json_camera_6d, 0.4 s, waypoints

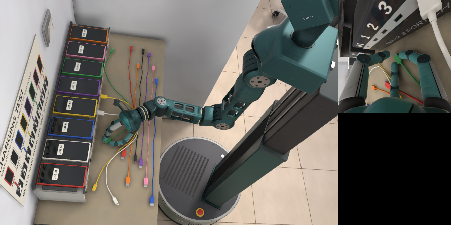R -242 102 1289, -79 60 14, 30 18 94, 25, tips 0 -22 153, 17 10 152, -18 10 152. Base. Camera 1228, 17 -47 -87
{"arm": {"position": [-0.242, 0.102, 1.289], "rotation": [-0.540, -0.778, 0.320, 0.300, 0.177, 0.937], "gripper": 0.025, "thumb": [0.000, -0.022, 0.153], "index": [0.017, 0.010, 0.152], "middle": [-0.018, 0.010, 0.152]}, "base": [0.000, 0.000, 0.000]}

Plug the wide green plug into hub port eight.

{"arm": {"position": [-0.243, 0.105, 1.295], "rotation": [-0.555, -0.770, 0.314, 0.299, 0.167, 0.939], "gripper": 0.020, "thumb": [0.000, -0.017, 0.153], "index": [0.015, 0.009, 0.153], "middle": [-0.015, 0.009, 0.153]}, "base": [0.000, 0.000, 0.001]}
